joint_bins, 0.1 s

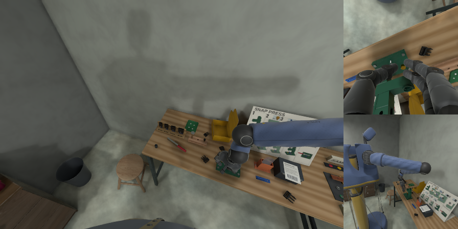R joints 84 44 -117 133 -72 -41 122, 543 -226 112, 29 -6 -95, 56 82 12, 13, tips 0 -18 176, 15 17 178, -15 17 178. Torso joints 864. Base. Camera 137 10 882, 70 15 -70, 20 -98 0

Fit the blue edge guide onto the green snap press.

125 137 129 131 130 123 96 21 128 128 128 128 128 128 128 128 128 128 128 128 128
